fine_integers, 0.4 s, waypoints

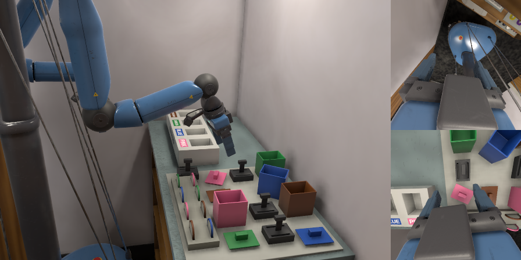R 481 -277 125, 34 -4 -94, -13 -99 0, 80. L 165 209 64, 0 0 -100, 0 -100 0, 94. Base. Camera -62 -1143 617, 41 82 -40, 90 -44 2
48110,-27730,12500,30699,-2036,5371,8000,16549,20944,6430,31413,23,24,9400,0,0,0

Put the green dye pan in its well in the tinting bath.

62869,-33534,11441,30271,-3939,5306,8000,16512,20940,6428,31413,23,24,9400,-10,0,-1
